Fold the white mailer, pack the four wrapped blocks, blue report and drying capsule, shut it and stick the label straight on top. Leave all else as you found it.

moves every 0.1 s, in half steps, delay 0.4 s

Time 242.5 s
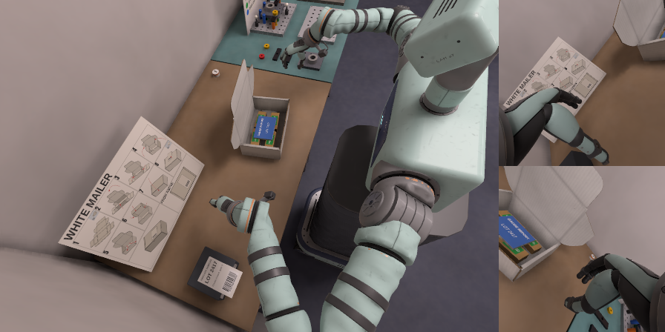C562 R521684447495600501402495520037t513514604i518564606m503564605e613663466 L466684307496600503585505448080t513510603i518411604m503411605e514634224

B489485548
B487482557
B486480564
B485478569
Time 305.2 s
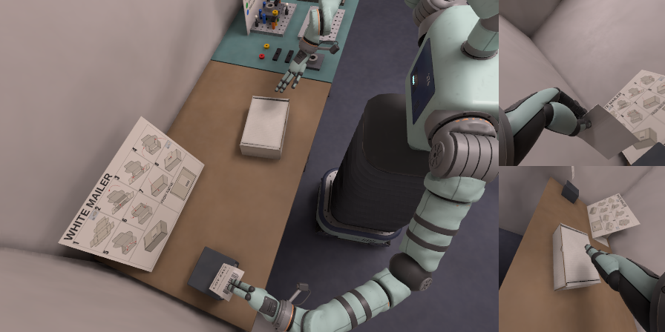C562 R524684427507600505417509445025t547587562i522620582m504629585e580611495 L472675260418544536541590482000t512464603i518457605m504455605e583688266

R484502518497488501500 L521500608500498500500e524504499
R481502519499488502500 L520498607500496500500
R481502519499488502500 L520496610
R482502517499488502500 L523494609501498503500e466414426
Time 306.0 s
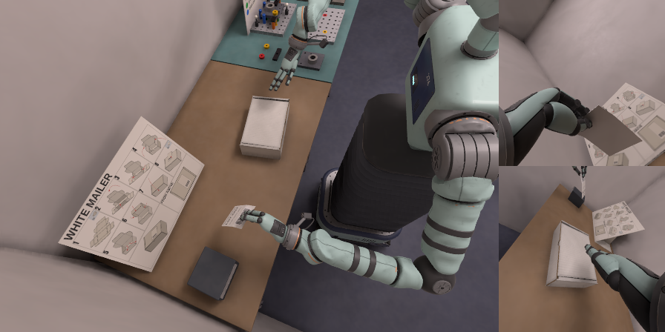C562 R517686434506600505426507433025t547587562i522620582m504629585e580614496 L479675306416544531541590484000t513465604i523459605m504454605e591680257

R483502520499488502500 L522498607498496499500e456548558
R484502518499488502500 L522498607
R484502518499490502500 L522498607500498500500t507482491i499512494
R482502517499490502500 L522500607500496500500
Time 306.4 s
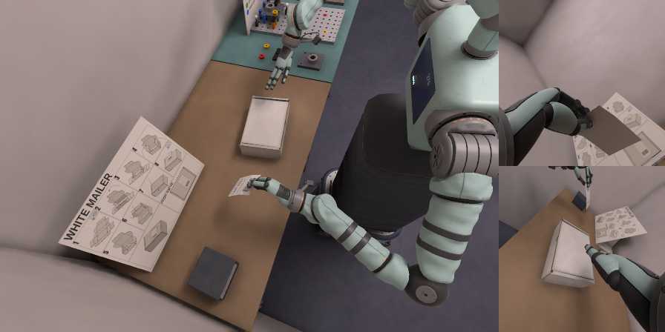C562 R511687438505600504433506426025t547587562i522620582m504629585e579618496 L484676332414543528541590487000t513465604i521459605m504455605e579681260

R481502519499488502500 L521498608e478554602
R482504517499488502500 L521498608500498500500e485548606
R483502515499490502500 L522498607500496500500
R487500513499492502500 L523500605t505484492m500504498
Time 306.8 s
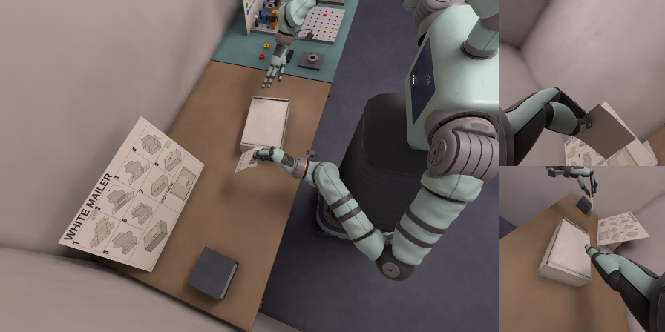C562 R507688442503600503440505420025t547587562i522620582m504629585e578622496 L489677356413544524542590488000t513464604i515457605m504456604e571693278

R489500510502492501500 L523500605500498500500
R493500507502494501500 L522500604500496500500e491506601
R495498504 L522506597e470488581
R496498502500498500500 L520516584500498500500t503484493i501514494e464482560
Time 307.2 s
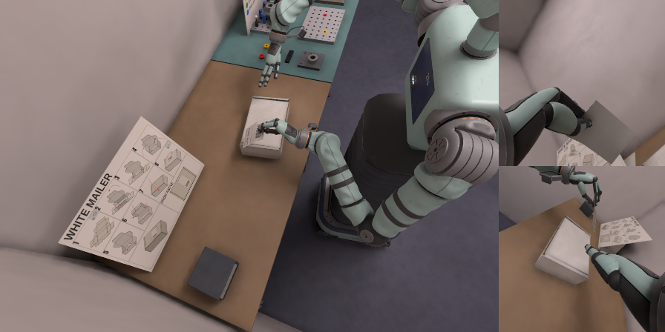C562 R503689446503600503446504416025t547587562i522620582m504629585e576626495 L492677378413544522542590489000t514463603i515456605m504457604e569702303

L513534551e483490534
L508548517e500500507
L513550499
R502496497 L520544491
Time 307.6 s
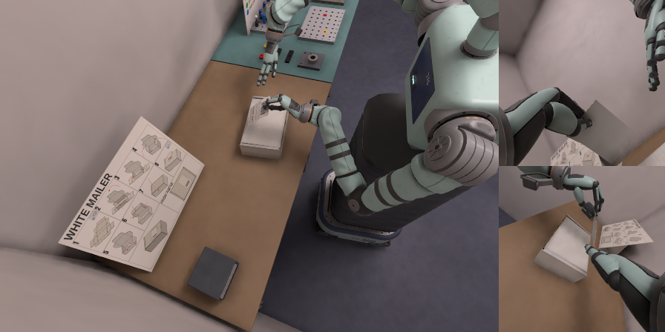C562 R501690448502600503449504414025t547587562i522620582m504629585e575627494 L497680403412544519542590490000t514464603i516456605m504456604e564701321

L524540492
L524540492
L520534494
L518528495
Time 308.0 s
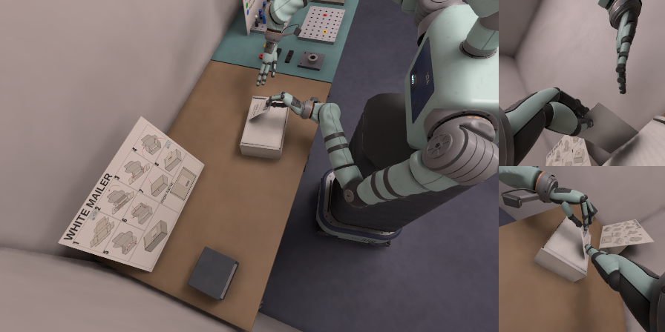C562 R501690448502600503450504414025t547587562i522620582m504629585e575627494 L499690405412544519542590490000t516465604i523459605m504455605e566702321

L510516495
hold
hold
L501498498
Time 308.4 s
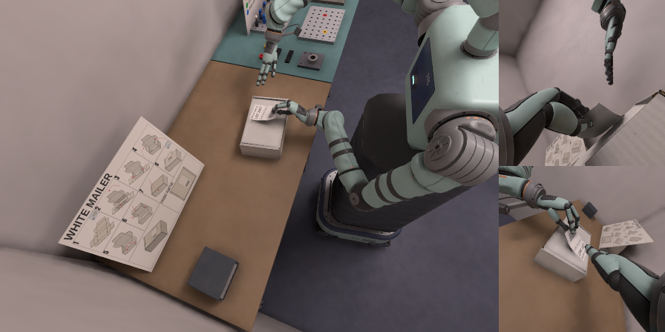C562 R501690448502600503450504414025t547587562i522620582m504629585e575627494 L503698404412544519542590490000t516465604i523459605m504455605e570704320

Lt501482492i494513494m500506497
R500502488 L501496498503494499500
R498510470 L498496496502482501500
R494522449e475504479 L496498495500478500500i499513494
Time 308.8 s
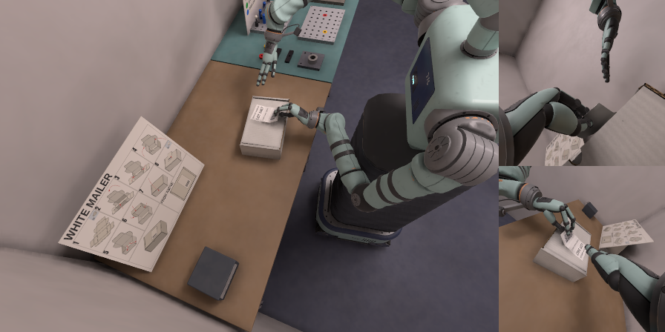C562 R500690448502600503450504414025t547587562i522620582m504629585e575627494 L504700404412544519543590490000t516465604i523459605m504455605e570704320

R490534430
R488540419 L500496496500496500500
R488544421
R493540441
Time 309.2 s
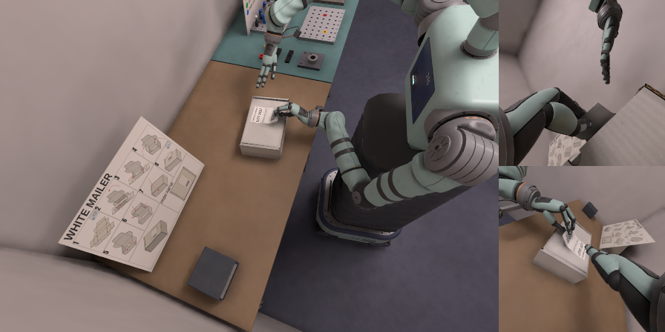C562 R500693442502600503450504414025t547587562i522620582m504629585e571628491 L503700403411544511543590495000t513464604i516457605m504456604e573704325

R498534473 L503498499
R503530492
R502526497
R501518498m500498502
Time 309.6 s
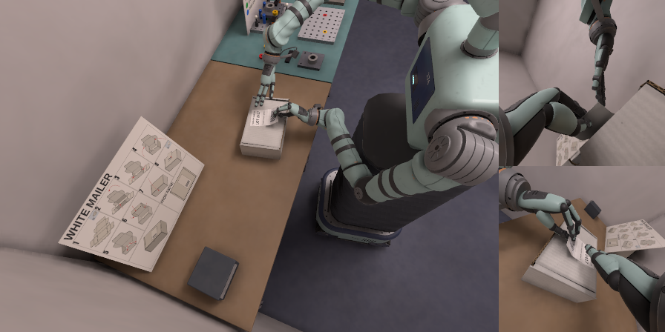C562 R497702427503600503450504414025t547587562i522620582m504629585e563633483 L503700403411544509544590496000t514464604i517457605m504456604e574704326

Rm499498502
R501506498503498499500
Rm499496504
hold
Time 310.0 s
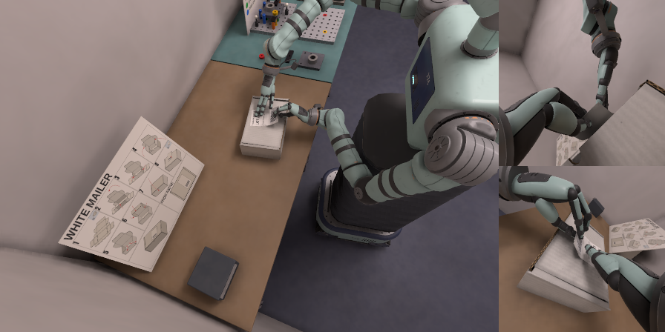C562 R497708425501600502449502414027t547587562i522620581m504632582e563637482 L503700403411544509544590496000t514464604i517457605m504456604e574704326

L501496498t501490496i499507497m500503499
Rm499497504 Lt500499500i500501500m500501500
Rm499496505 L501496498t500501500i500499500m500499500
Lt500502500i500499500m500498500
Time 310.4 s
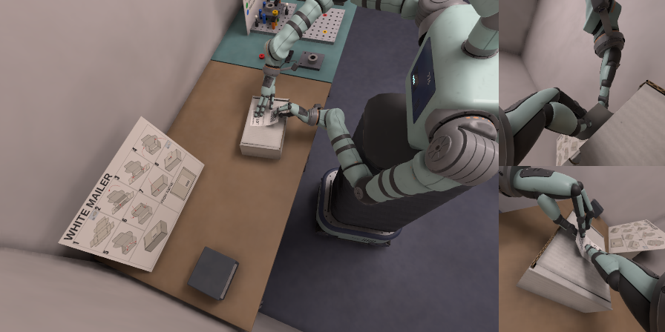C562 R497709425500600501450501413027t547587562i522621581m504632581e563638483 L503700403411544509544590496000t514464604i517457605m504456604e574704326

Rm498495506 Lt500502500i500498500m500497500
Lt500502500i500495500m500497500
Rm498494507 Lt500508500i500485500m500492500
Ri501499502 Lt500510500i501485499
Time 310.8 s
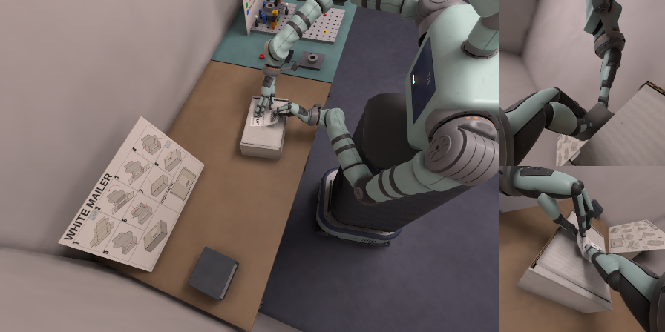C562 R497709425500600501450501413027t547587562i522621581m504632581e563638482 L503699403411544509544590495000t514466604i517456606m504455605e574704326

Rm499494508 Lt499511500i501491499
Rm499493508 Lt499508500m499497501
Ri501499501m499492509 Li500501500
Rm498490511
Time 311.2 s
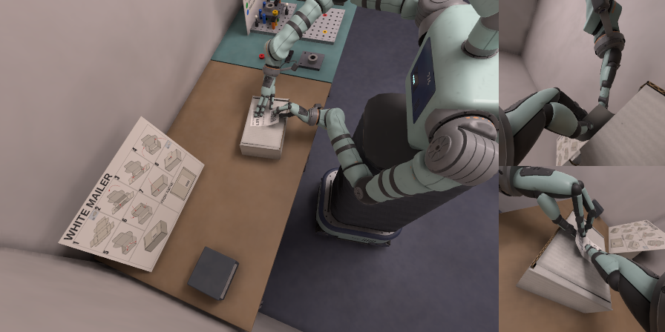C562 R497709425500600501450501413027t547587562i522621581m504632582e563638482 L503699403411544509544590496012t513473604i517448606m504448604e574704326

R504504498 L502496497
Lt499500500
Rm499490511 L504494498t499499500
Rm499489511 Lt498498500
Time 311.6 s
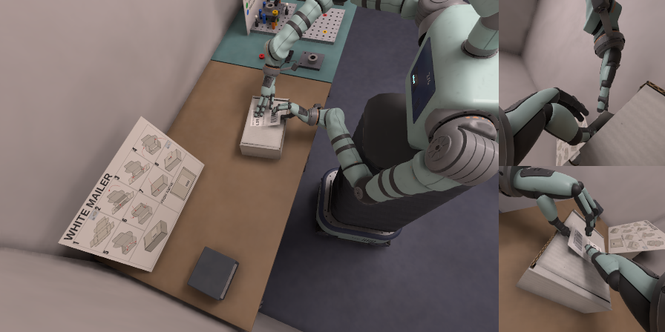C562 R497709425500600501450501413026t547587562i523620582m504631583e563638483 L503699403411544509543590496022t513480604i518445605m503446605e573704326

Ri501500499 Lt498498500
Ri501501498m499490510 L505496496t499497500
Ri501501498m499489511 L509496496t500497500
Ri501501497 L515496495
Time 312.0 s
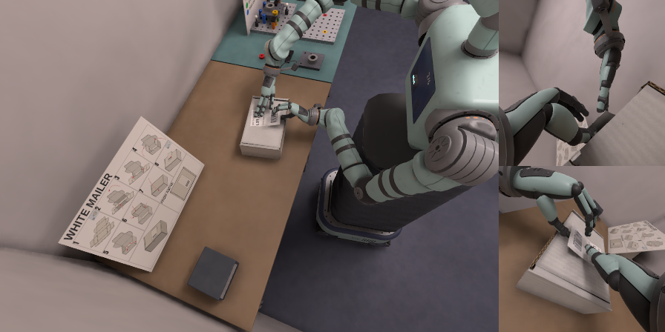C562 R497708425500600501450501413025t547587562i522620583m504630584e563638483 L503699403411544509544590496022t513480604i518446605m503445605e574704326

Ri501501497 L522498495
Ri501501496m499489511 L526498493t501499500
Ri501502496m499488512 L529492488
Ri501503494 L538484477e521510478
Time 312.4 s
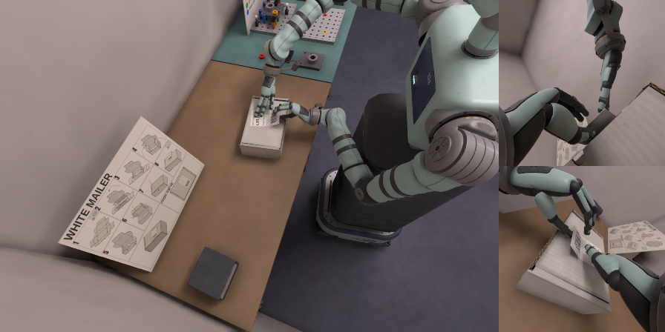C562 R497708425500600501450500413025t547587562i522619584m503630585e563638483 L505699403411544509544590496019t512477604i518446605m503445605e575705325

Ri500501499m500488512 L536466461
L520444442
L507438436
Ri499499502 L504452448
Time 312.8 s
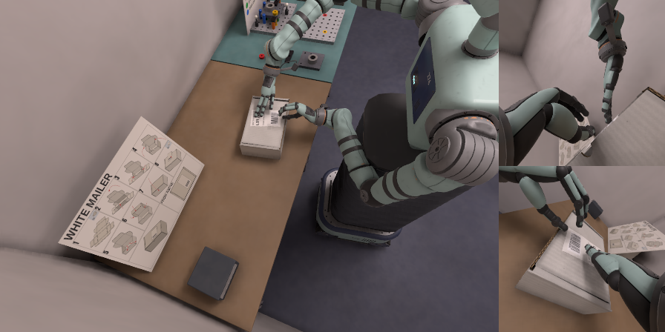C562 R497708425500600501450500413025t547587562i523620581m503630584e563638483 L511698400411544509544590495018t513476604i518446605m503445605e580707322

Rm500487512 L502470468
L501486487
L499494497
Rm501487512
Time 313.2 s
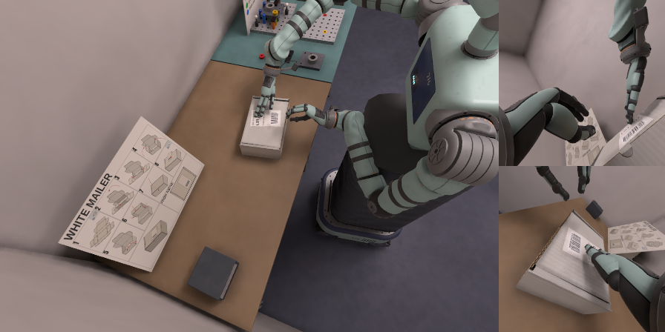C562 R497708425500600501450501413026t547587562i523621581m503630585e563638483 L516686388411544509544590495017t513476604i518446605m503445605e584708313

hold
hold
hold
L499498497
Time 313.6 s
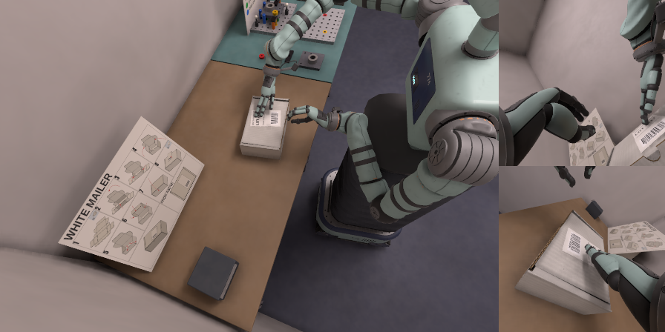C562 R497708425500600501450500413025t547587562i522620581m503629585e563638483 L516684386411544509544590496017t513476604i518446605m503445605e584708312

Rm500487513
hold
hold
R515504498m501487512e497484498
R528502497m501486513
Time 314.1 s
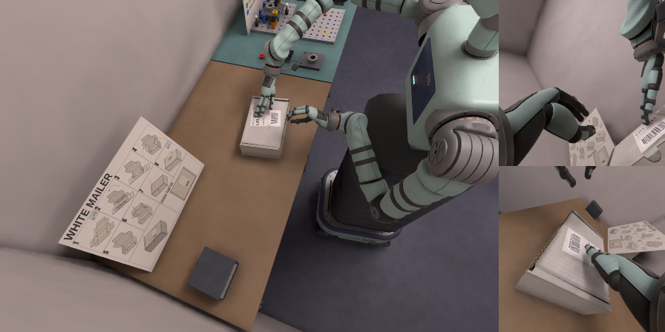C562 R497708425500600501450500413025t547587562i522620581m503629585e563638483 L516684386411544509544590496017t513476604i518446605m503445605e584708311

R534502495m503486512
R539504494m504488511
R542504494
R540504492
R539506491
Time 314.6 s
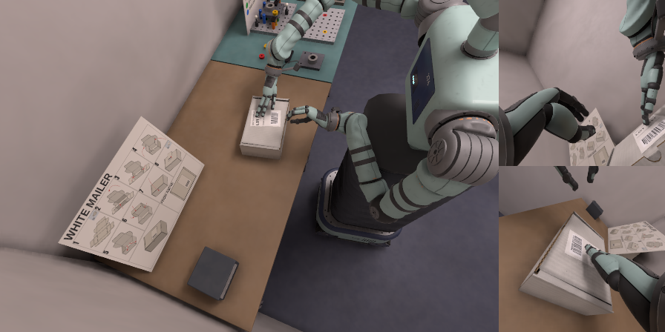C562 R500708424500600501449501414025t547587562i522620582m500628586e564635485 L515685386411544509544590496017t513476604i518446605m503445605e584708311

R539506491m506490509
R538504493
R532504494m507491508
R522504495m508492508
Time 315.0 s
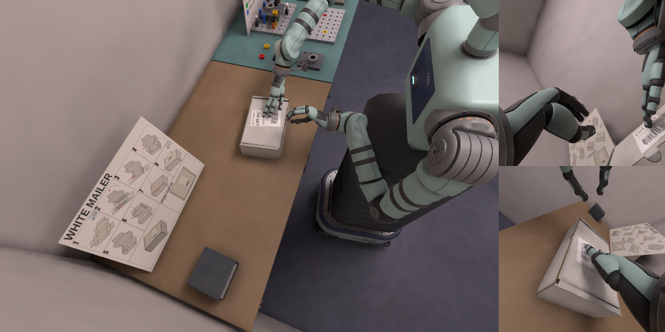C562 R508708423500600501449501414024t547587562i522620582m499627588e567632487 L516684386411544509544590496017t513476604i518446605m503445605e584708311

hold
Rm509492507
Rm509493507
Rm510493506
